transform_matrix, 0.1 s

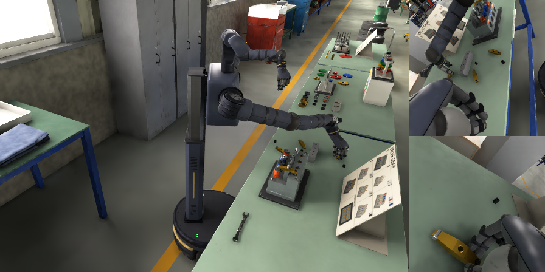R 716 -68 866, 0 0 -100, 67 -74 0, 14, tips 15 30 125, 24 61 126, 7 59 126, -10 40 66, -21 40 60. L 420 370 1088, 0 0 -100, -20 98 0, 0, tips 15 -43 124, 24 -52 125, 6 -51 125, -10 -41 60, -21 -40 55. Base. Camera -7 -1474 1823, -3 85 -53, 100 5 3
right matrix: 0.742 0.670 -0.004 0.716 0.670 -0.742 -0.001 -0.068 -0.003 -0.001 -1.000 0.866; gripper: 0.014; thumb: 0.015 0.030 0.125; index: 0.024 0.061 0.126; middle: 0.007 0.059 0.126; ring: -0.010 0.040 0.066; little: -0.021 0.040 0.060
left matrix: -0.979 -0.204 0.002 0.420 -0.204 0.979 0.004 0.370 -0.002 0.003 -1.000 1.088; gripper: 0.000; thumb: 0.015 -0.043 0.124; index: 0.024 -0.052 0.125; middle: 0.006 -0.051 0.125; ring: -0.010 -0.041 0.060; little: -0.021 -0.040 0.055
base: 0.000 0.000 0.000

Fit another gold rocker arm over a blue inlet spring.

right matrix: 0.742 0.670 -0.004 0.716 0.670 -0.742 -0.001 -0.068 -0.004 -0.002 -1.000 0.866; gripper: 0.000; thumb: 0.016 0.049 0.119; index: 0.022 0.050 0.123; middle: 0.006 0.052 0.122; ring: -0.010 0.040 0.063; little: -0.021 0.040 0.056
left thumb: 0.016 -0.046 0.123; index: 0.023 -0.050 0.124; middle: 0.006 -0.048 0.124; ring: -0.010 -0.042 0.060
